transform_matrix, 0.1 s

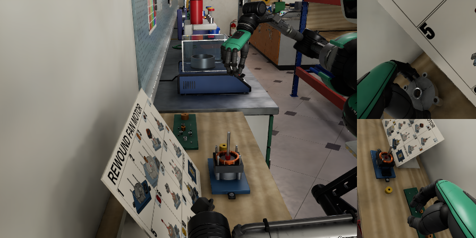R 403 -285 1093, 0 0 -100, 71 70 0, 15, tips 15 32 125, 23 62 125, 7 62 125, -10 40 66, -22 39 59. L 654 470 904, 1 -1 -100, -99 15 -1, 68, tips 15 -6 124, 24 -88 125, 6 -89 125, -10 -40 59, -21 -40 53. Base. Camera 573 762 1363, 3 -92 -39, -100 -2 -3
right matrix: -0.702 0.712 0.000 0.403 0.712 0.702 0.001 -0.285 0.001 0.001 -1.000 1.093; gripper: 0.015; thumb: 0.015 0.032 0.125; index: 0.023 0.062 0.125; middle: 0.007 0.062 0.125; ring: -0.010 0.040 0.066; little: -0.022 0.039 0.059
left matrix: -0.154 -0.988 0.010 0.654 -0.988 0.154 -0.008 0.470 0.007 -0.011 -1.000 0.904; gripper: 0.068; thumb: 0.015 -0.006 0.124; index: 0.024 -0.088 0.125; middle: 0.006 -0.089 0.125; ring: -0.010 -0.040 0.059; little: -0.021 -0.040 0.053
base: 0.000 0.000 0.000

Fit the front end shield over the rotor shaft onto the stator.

right matrix: -0.702 0.713 0.002 0.402 0.713 0.702 0.002 -0.285 -0.001 0.003 -1.000 1.094; index: 0.024 0.062 0.125; ring: -0.010 0.041 0.065; little: -0.021 0.039 0.059
left matrix: -0.137 -0.991 0.010 0.611 -0.991 0.137 -0.008 0.469 0.007 -0.011 -1.000 0.926; gripper: 0.053; thumb: 0.016 -0.023 0.123; index: 0.023 -0.079 0.125; middle: 0.006 -0.079 0.124; ring: -0.010 -0.041 0.057; little: -0.021 -0.041 0.052
